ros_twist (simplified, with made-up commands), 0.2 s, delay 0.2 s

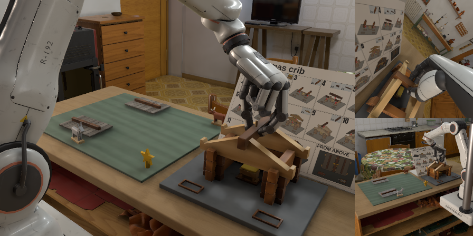R 611 -150 164, -16 0 -99, 4 -100 0, 17, tips 21 45 177, 34 83 179, 9 83 178, -15 61 79, -31 60 73. Base. Camera -101 -455 502, 72 57 -39, 62 -78 1

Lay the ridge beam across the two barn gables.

twist: {linear: {x: 0.000, y: 0.000, z: 0.000}, angular: {x: 0.00, y: 0.00, z: 0.00}}
gripper: {position: 0.025}
thumb: {thumb_x: -0.001, thumb_y: -0.016, thumb_z: 0.000}
index: {index_x: 0.000, index_y: 0.027, index_z: 0.001}
middle: {middle_x: 0.000, middle_y: 0.021, middle_z: 0.000}
ring: {ring_x: 0.001, ring_y: -0.004, ring_z: 0.006}
little: {little_x: -0.002, little_y: -0.002, little_z: 0.005}
cmd_vel: {linear: {x: 0.000, y: 0.000}, angular: {z: 0.00}}
